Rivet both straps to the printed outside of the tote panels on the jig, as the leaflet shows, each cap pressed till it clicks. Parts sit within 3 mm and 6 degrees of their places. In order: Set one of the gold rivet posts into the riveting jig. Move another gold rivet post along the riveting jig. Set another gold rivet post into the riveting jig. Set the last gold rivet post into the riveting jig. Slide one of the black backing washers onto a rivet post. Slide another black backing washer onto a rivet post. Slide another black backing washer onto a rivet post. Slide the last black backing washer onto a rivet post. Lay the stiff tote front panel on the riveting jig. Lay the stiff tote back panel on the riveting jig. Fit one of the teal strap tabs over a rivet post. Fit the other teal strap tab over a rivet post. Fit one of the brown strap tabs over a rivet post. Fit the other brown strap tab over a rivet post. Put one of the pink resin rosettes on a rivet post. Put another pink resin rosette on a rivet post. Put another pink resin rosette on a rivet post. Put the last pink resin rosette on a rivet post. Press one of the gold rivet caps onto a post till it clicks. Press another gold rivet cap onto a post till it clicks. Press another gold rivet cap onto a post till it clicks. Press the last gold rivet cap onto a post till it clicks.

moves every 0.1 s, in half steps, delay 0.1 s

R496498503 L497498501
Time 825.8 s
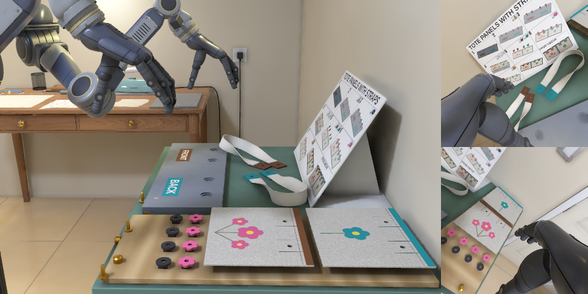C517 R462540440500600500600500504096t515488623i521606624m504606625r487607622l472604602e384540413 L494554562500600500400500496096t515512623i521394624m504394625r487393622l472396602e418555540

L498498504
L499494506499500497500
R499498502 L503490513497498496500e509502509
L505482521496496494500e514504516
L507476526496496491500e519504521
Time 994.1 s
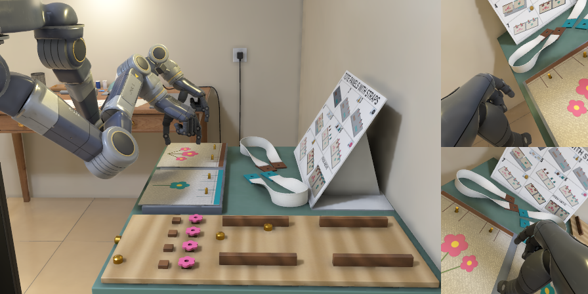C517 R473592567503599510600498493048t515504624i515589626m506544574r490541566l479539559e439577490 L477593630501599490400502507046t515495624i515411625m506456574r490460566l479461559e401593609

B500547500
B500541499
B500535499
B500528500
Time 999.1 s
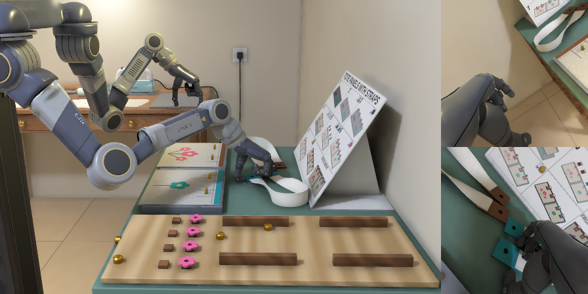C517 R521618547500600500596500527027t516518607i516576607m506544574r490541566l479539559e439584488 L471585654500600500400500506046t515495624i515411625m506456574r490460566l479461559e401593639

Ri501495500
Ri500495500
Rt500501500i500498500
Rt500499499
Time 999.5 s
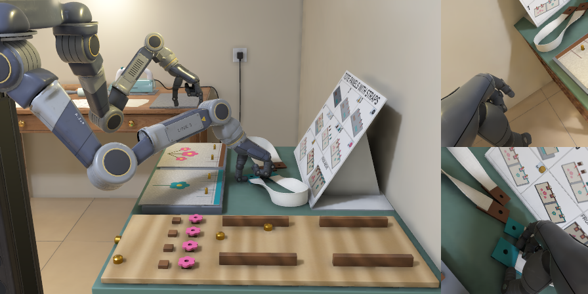C517 R521618547500600500596500527021t517522607i517571608m506544574r490541566l479539559e439584488 L471585654500600500400500506046t515495624i515411625m506456574r490460566l479461559e401593639

Rt500503499i501495499m500500498r500500498l500501498
Rt500503499m500500497r500500497l500500497
Rm500500497
Rt500504499i500495498m500500497r500500497l500500498
Rt500505499i500494498m500500497r500500497l501501498
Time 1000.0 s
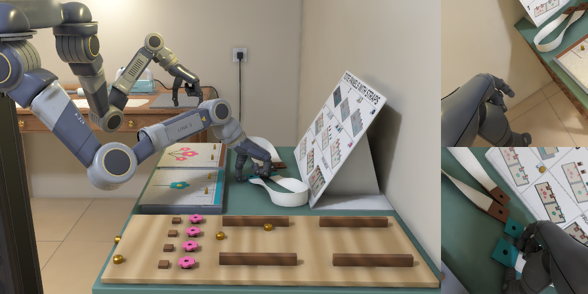C517 R521618547500600500596500527020t517522607i517570608m506544572r490541563l479539557e439584488 L471585654500600500400500506046t515495624i515411625m506456574r490460566l479461559e401593639

Ri501494498m500500497l501501498
Rm500500497r500500497l501501498
R499496497
R497476496m500500497r500501497l500500498
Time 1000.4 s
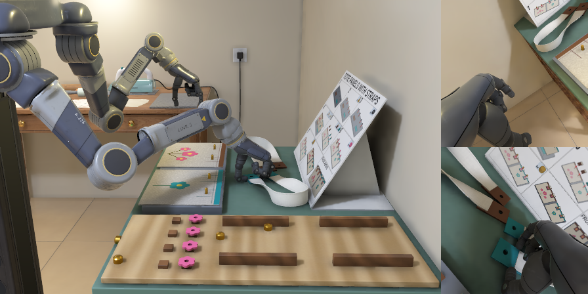C517 R521618547500600500596500527020t517522607i517570608m506544567r490541559l479540554e439584488 L471585654500600500400500506046t515495624i515411625m506456574r490460566l479461559e401593639

R496452496500496500500e514486489
R491438487500486500500m500500497l500501498e515482479
R483438476500476500500m500501498r499501498l500501499
R479454470500468500500
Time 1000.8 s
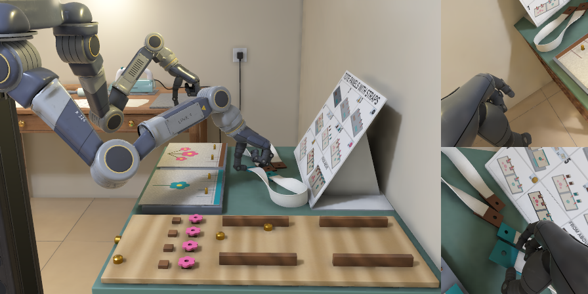C517 R520607545500600499594500534020t517522607i517570608m506544564r490541557l479541552e441582485 L471585654500600500400500506046t515495624i515411625m506456574r490460566l479461559e401593639

R476476468502466501500
R476492468502466501500
R477498466500464500500
R477498466500464500500
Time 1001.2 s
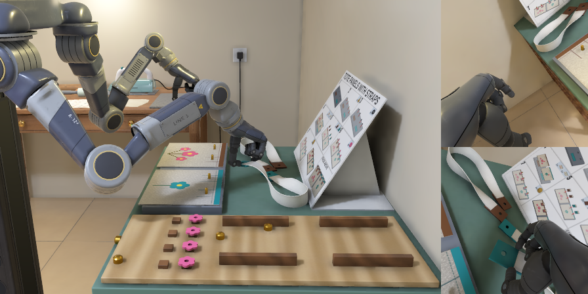C517 R515603538500600500582500557021t517522607i517570608m506545563r490542556l478541551e439583479 L471585654500600500400500506046t515495624i515411625m506456574r490460566l479461559e401593639

R476498468500466500500
R476500468500466500500
R477500466502466501500
R477500466502466501500
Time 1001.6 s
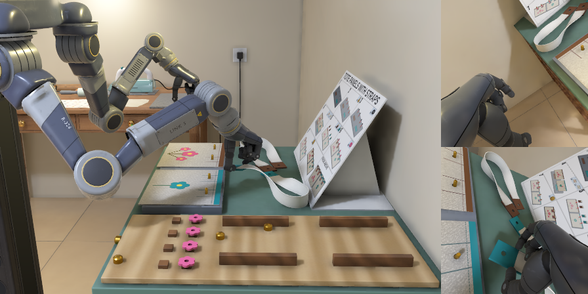C517 R510603531501600500563500577021t517522607i517570608m506545563r490542556l478541551e436584473 L471585654500600500400500506046t515495624i515411625m506456574r490460566l479461559e401593639

R478498469500466500500
R478498469499464502500
R477498466499464502500
R477500466500466500500
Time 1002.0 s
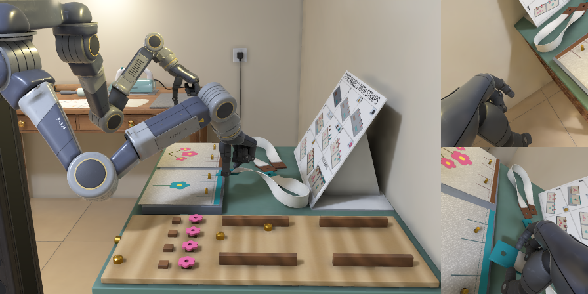C517 R506603524500600500540500592021t517522607i517570608m506545563r490542556l478541551e434583469 L471585654500600500400500506046t515495624i515411625m506456574r490460566l479461559e401593639

R476500468500466500500
R476502468500466500500e503486481
R479504470500468500500
R484512479500476500500
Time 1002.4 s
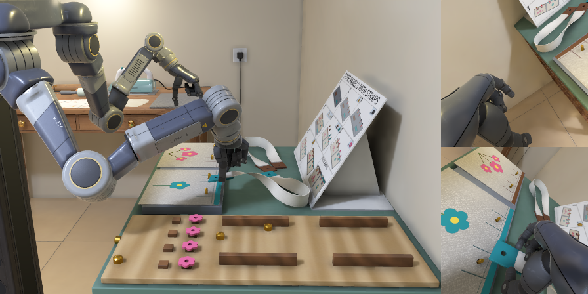C517 R501603517501600500515500599021t517522607i517570608m506545563r490542556l478541551e434581465 L471585654500600500400500506046t515495624i515411625m506456574r490460566l479461559e401593639

R488520487499486502500
R493514492499494502500
hold
hold
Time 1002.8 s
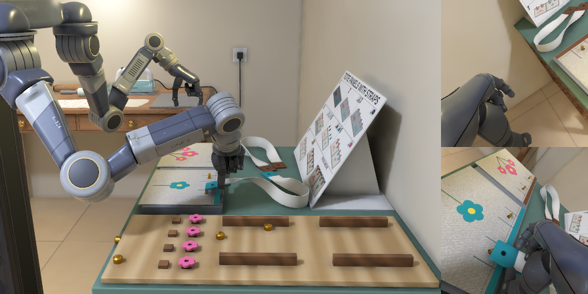C517 R499606514500600500505500600021t517522607i517570608m506545563r490542556l478541551e433581464 L471585654500600500400500506046t515495624i515411625m506456574r490460566l479461559e401593639

hold
R497500501501500503500
R493502501504500511500
R487504503505498521500
R486504502507498526500
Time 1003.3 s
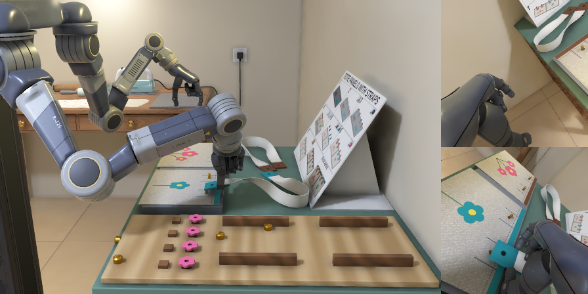C517 R498607514496600501505499600021t517522607i517570608m506545563r490542556l478541551e434581465 L471585654500600500400500506046t515495624i515411625m506456574r490460566l479461559e401593639

R486504502507498526500
R488506501
R494508499501500503500
R496510498
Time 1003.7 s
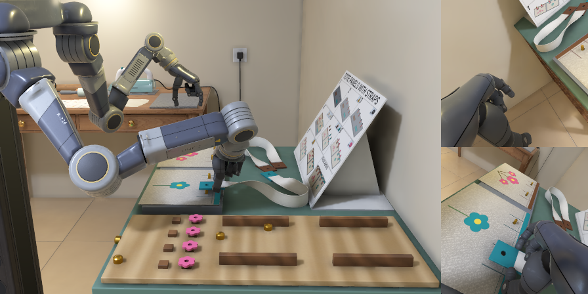C517 R495608515480598505504496600021t517522607i517570608m506545563r490542556l478541551e437579466 L471585654500600500400500506046t515495624i515411625m506456574r490460566l479461559e401593639

R498512499
R498514499
R498514499
R498512499
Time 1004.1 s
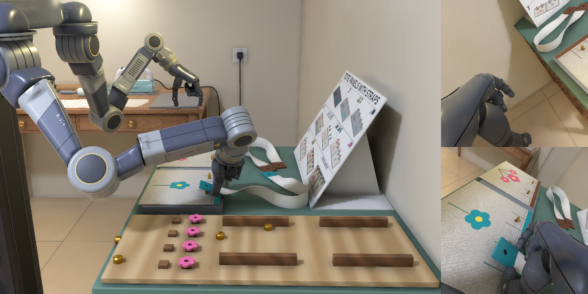C517 R495611515480598505504496600021t517522607i517570608m506545563r490542556l478541551e436580466 L471585654500600500400500506046t515495624i515411625m506456574r490460566l479461559e401593639

R498512499t500504499i500495499r500501500
Rt500501500i500498500
Rt500499500i500501500r500499500
Rt500497500i500502500r500499500
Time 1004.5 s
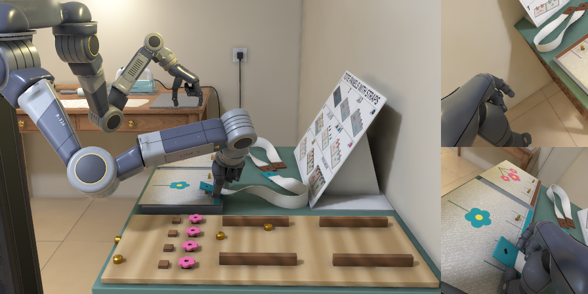C517 R495612515480598505504495600021t517522607i517570607m506545563r490543556l478541551e436580467 L471585654500600500400500506046t515495624i515411625m506456574r490460566l479461559e401593639

Rt499496500i500504500
Rt498496500i500504500
Rt497494502i499505500m500499505r500499504l500499502
Rt499494501m500500506l500498505
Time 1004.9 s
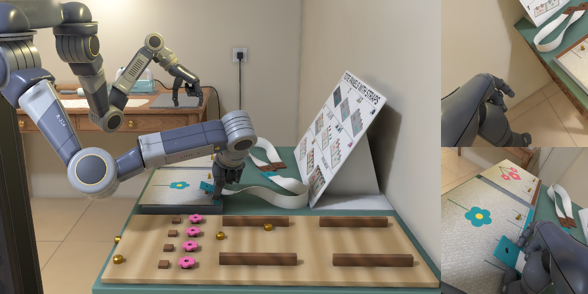C517 R495612515480598505504496600026t516519606i517574607m506545563r490542556l478541551e436580467 L471585654500600500400500506046t515495624i515411625m506456574r490460566l479461559e401593639

Rt500495501m500500506r500499507l500499504
Rm500500506
R499504497502500501500t500496501m500499505r500500504l500500502
R496504498r500500502
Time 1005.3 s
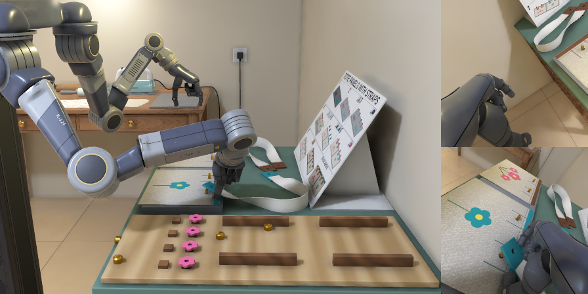C517 R495612515480598505504496600031t516515607i516578607m506544571r490540563l478540556e436580467 L471585654500600500400500506046t515495624i515411625m506456574r490460566l479461559e401593639

Rr500500502
R497504496l501500502
Rt500497500
Rt500499500
R496504498498506504500t500501499
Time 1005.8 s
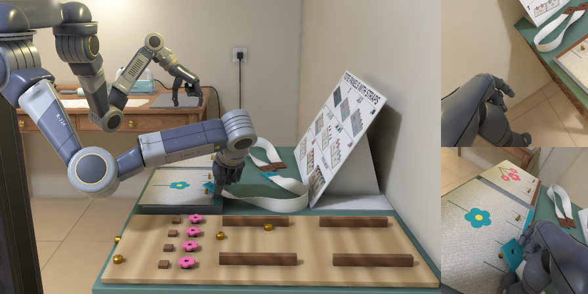C517 R495612515480598505504495600031t516514608i516578607m506543574r490540566l479539559e436580467 L471585654500600500400500506046t515495624i515411625m506456574r490460566l479461559e401593639

R498504499495514506500
R498502499494516508500t500501499
R496500500494518508500
R497498501492518507500
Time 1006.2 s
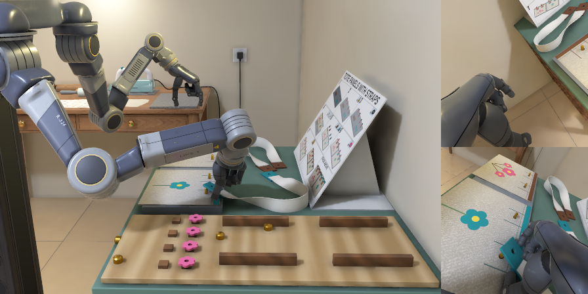C517 R495612515475597503514500599030t516516607i516578607m506543574r490540566l479540559e436580467 L471585654500600500400500506046t515495624i515411625m506456574r490460566l479461559e401593639

R498496499492518507500
R500498500495518506500
R500498500494518508500
R498498499492518507500
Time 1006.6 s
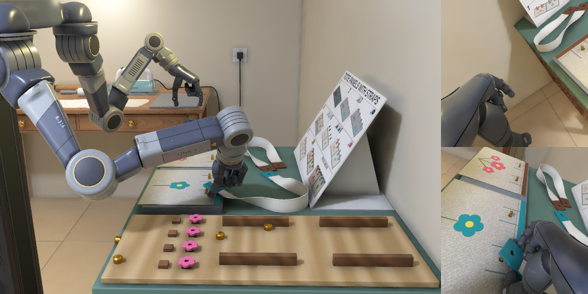C517 R495612515470595502528507596029t516516607i516578607m506543574r490540566l479540559e435581467 L471585654500600500400500506046t515495624i515411625m506456574r490460566l479461559e401593639

R498498499492518507500
R498498499492518507500e501498494
R498498499492518507500
R498500499494516508500
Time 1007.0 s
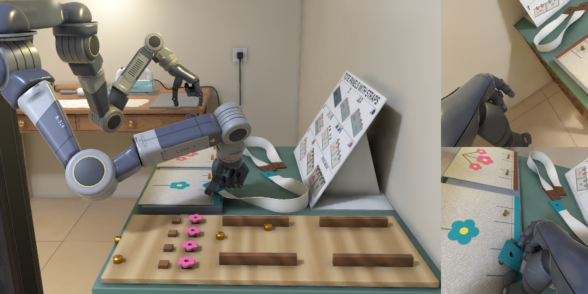C517 R495612515465594501539514591029t516516607i516577607m506543574r490540566l479540559e435581466 L471585654500600500400500506046t515495624i515411625m506456574r490460566l479461559e401593639

R498500499495514506500
hold
Ri499500501
hold
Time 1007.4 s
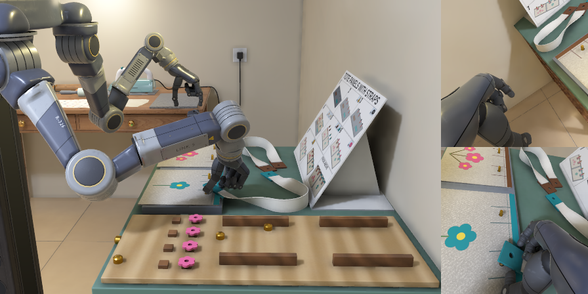C517 R494612515461592501547519586029t516516607i516577607m506543574r490540566l479540559e435581466 L471585654500600500400500506046t515495624i515411625m506456574r490460566l479461559e401593639

hold
R498502499504498502500t501501500i500500501
R500502500505496503500
R500500500505496503500t500501500i500500501
R498500499505496503500
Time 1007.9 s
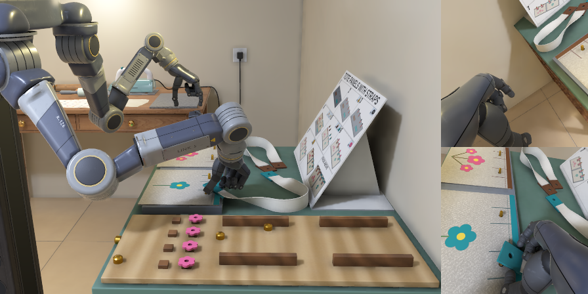C517 R495612515460592502545517588028t516517607i516576607m506543574r490540566l479540559e435581467 L471585654500600500400500506046t515495624i515411625m506456574r490460566l479461559e401593639

hold
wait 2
Rt501505500i501495500
hold
Ri501495500
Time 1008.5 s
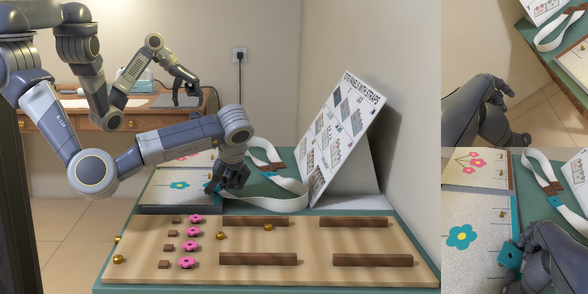C517 R495612515459591504544516588026t516518607i516575608m506543574r490540566l479540559e436581467 L471585654500600500400500506046t515495624i515411625m506456574r490460566l479461559e401593639

Rt500499500i500499500
Rt500500499i500498499r500500499
Rt499503498i500496498m500500497r500500497l500500498
Rt500504499
Rt500505499i500495499m500500497r500500497l501500497
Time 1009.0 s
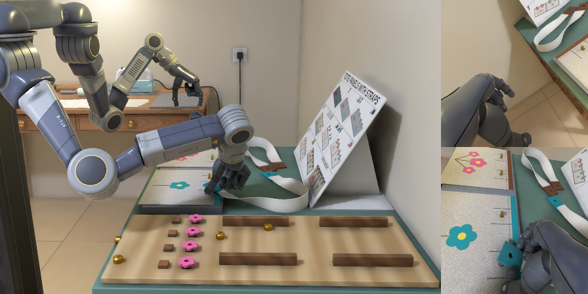C517 R495612516459591504544516588022t517520606i517571607m506543574r490540566l479540559e436581467 L471585654500600500400500506046t515495624i515411625m506456574r490460566l479461559e401593639

Ri501495499m500500497r500500497
Rm500500497r500500497l501501498
Rm500500497r500500497l500500498
R503490499501498498500m500500497r500500497l500500498
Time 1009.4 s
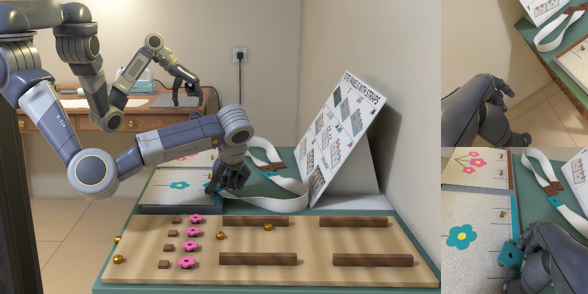C517 R495612515459591504544516588020t516522606i517570607m506543569r490540561l479540555e436581467 L471585654500600500400500506046t515495624i515411625m506456574r490460566l479461559e401593639

R510472498502496496500
R510466498502490492500m500500497r500501498l500501498
R504476497502482483500
R499486497503476477500
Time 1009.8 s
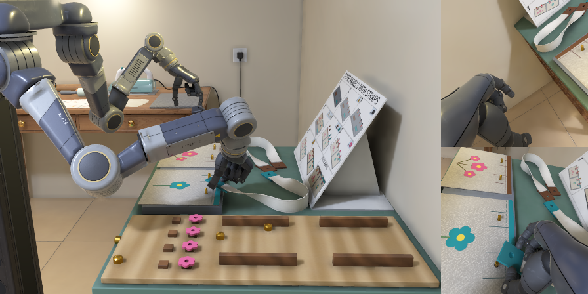C517 R497607515462593503541514590020t517522606i517571607m506543565r490540559l479540553e438578467 L471585654500600500400500506046t515495624i515411625m506456574r490460566l479461559e401593639

R495494497503474477500m500501498r500501498l500501499
R493498496503476477500
R493498496504476478500
R493498496504474478500m500501500r499502499
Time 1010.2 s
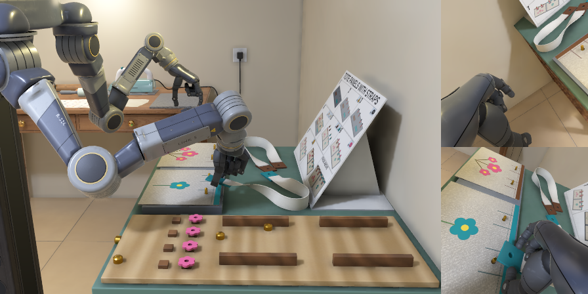C517 R497606515479598499525506597020t517522606i517571607m506544563r490541557l478542551e436580465 L471585654500600500400500506046t515495624i515411625m506456574r490460566l479461559e401593639

R492500498503474477500
R495502497502478479500
R496504498503484486500
R496506498502492492500
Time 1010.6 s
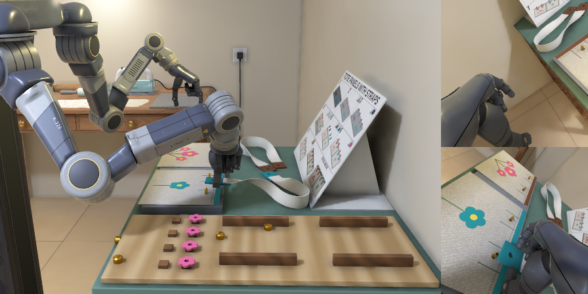C517 R497606514497600499507501600021t517522606i517571607m506545563r490543556l478542551e433582464 L471585654500600500400500506046t515495624i515411625m506456574r490460566l479461559e401593639

hold
hold
R498498499500500500500
hold
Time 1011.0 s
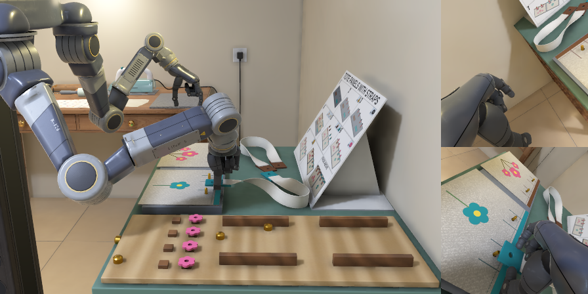C517 R496607514500600500503500600021t517523606i517571607m506545563r490543556l478542551e432583464 L471585654500600500400500506046t515495624i515411625m506456574r490460566l479461559e401593639

R489500499
R472504497500504500500e477514493
R470506498500506500500e472516493
R483506498
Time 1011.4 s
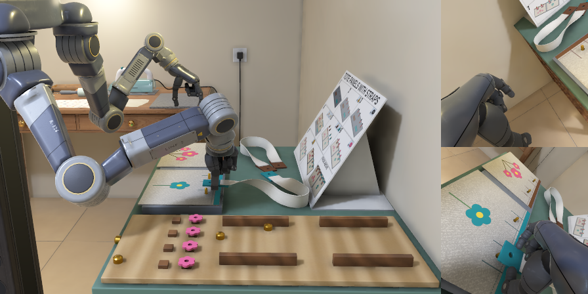C517 R494607514500600500504500600021t517523606i517571607m506545563r490543556l478542551e430584464 L471585654500600500400500506046t515495624i515411625m506456574r490460566l479461559e401593639

R494508499
R498512499
R500512500
R498512499
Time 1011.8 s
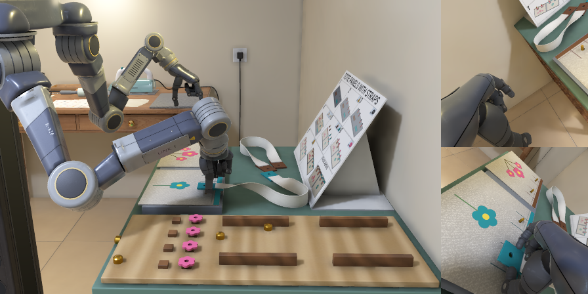C517 R492609514500600500505500600021t517523606i517571607m506545563r490543556l478542551e427586464 L471585654500600500400500506046t515495624i515411625m506456574r490460566l479461559e401593639

R498512499
R498510499
R498506499t500502499i500497499
Rt501500500i500499500
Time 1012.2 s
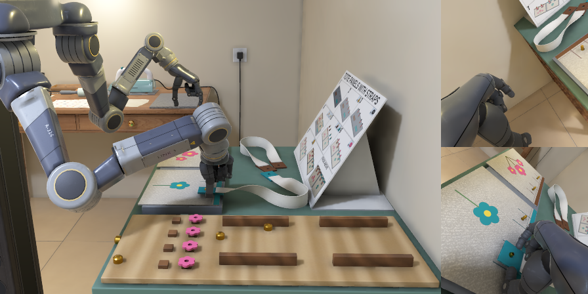C517 R492612514500600500505500600021t517523606i517571607m506545563r490543556l478542551e426586464 L471585654500600500400500506046t515495624i515411625m506456574r490460566l479461559e401593639

Rt500498500i500501500
Rt499497500i500503500
Rt499496500i500504500
Rt499495501i500506500m500499503r500499502l500499501
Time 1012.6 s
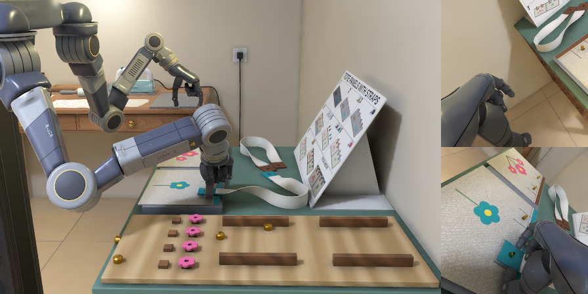C517 R492613514500600500505500600023t517521606i517572608m506545563r490543556l478542551e426587464 L471585654500600500400500506046t515495624i515411625m506456574r490460566l479461559e401593639

Ri499504500m500499507r501497503l500500503
Rt500498500m500498507r500498506l500499504
Rm500500506r500499504
Rm500500505l501498504
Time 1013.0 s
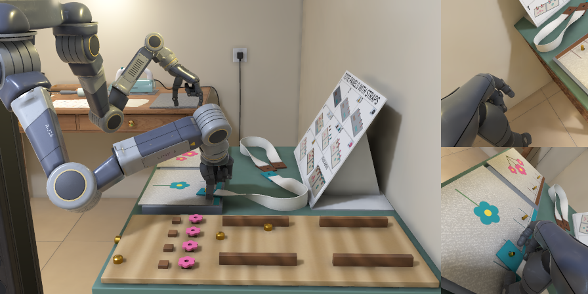C517 R492612514500600500505500600030t516516607i516578608m506544568r490541558l478541553e426587464 L471585654500600500400500506046t515495624i515411625m506456574r490460566l479461559e401593639

Rr500500502
Rr500500502l501499503
Rr500500502
Rr500500502
Rr500500502l500500501
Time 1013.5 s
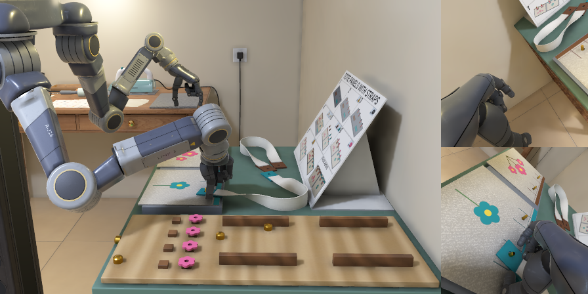C517 R492612514500600500505500600030t516516607i516578608m506544574r490540564l479539559e426587464 L471585654500600500400500506046t515495624i515411625m506456574r490460566l479461559e401593639

R499486502500502500500r500500502
R503466504500506500500
R515460514501514498500t500502500i500498500
R530468530501524498500t500504500i501496499m500500498r500500498l500500498
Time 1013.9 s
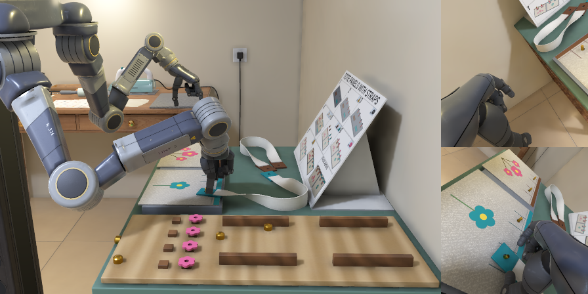C517 R493608515500600500509500600030t516516607i516578608m506544574r490540566l479539560e427586464 L471585654500600500400500506046t515495624i515411625m506456574r490460566l479461559e401593639

R540482540500532500500t500502500i500498500m500500501r500500499l501500500
R544492542500534500500t500500499i500501500m500500501r500500501
R542496541500534500500l500500501
R543498539500536500500t500499500r500500501
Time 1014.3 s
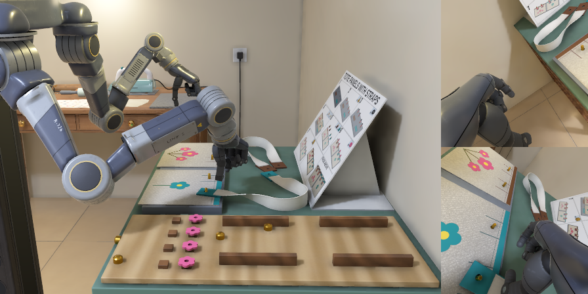C517 R502604524500600500532500595027t516518606i516576608m506544574r490540566l479539559e433584467 L471585654500600500400500506046t515495624i515411625m506456574r490460566l479461559e401593639

R543498539501536498500
R542498541501536498500
R542500541501536498500
R542500541499534497500
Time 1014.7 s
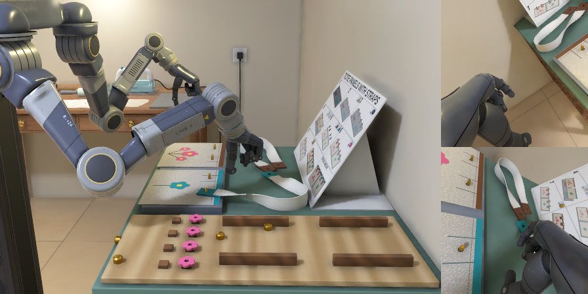C517 R512604533499600500557500582028t516518607i516577608m506544574r490540566l478539560e438582473 L471585654500600500400500506046t515495624i515411625m506456574r490460566l479461559e401593639

R542498541499534497500
R543498539501536498500e530478530
R542500541500536500500
R542500541498534499500
